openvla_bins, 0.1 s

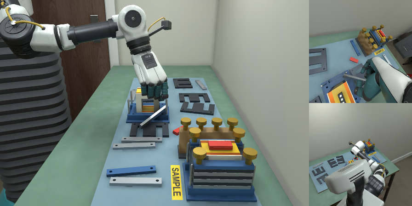R 1 -22 742, -2 72 69, 51 60 -61, 11, tips 18 29 106, 17 65 108, 7 43 74, -10 41 66, -22 39 60. Base. Camera 398, -1 -91 -41

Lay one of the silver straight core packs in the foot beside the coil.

127 133 129 137 115 122 28 128 128 128 128 128 128 128 128 128 128 128 128 128 128 128 128 128 128
